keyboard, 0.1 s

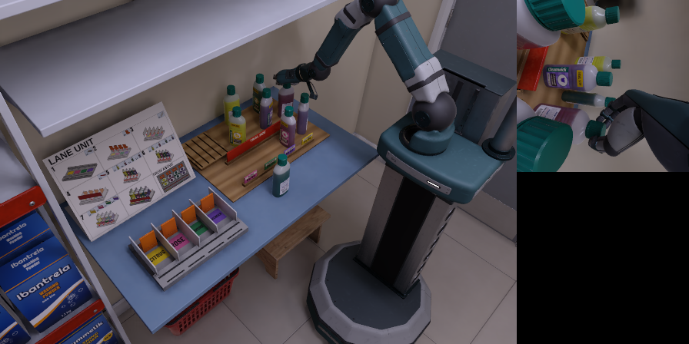R 121 983 1422, 8 71 70, -99 -1 13, 25, tips 15 26 124, 21 66 126, 4 66 125. Base. Camera 2022, 1 72 69, 100 -1 0

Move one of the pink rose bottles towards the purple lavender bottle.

> f1 x14 thumb -2 -18 5 index 1 11 3 middle 0 5 2
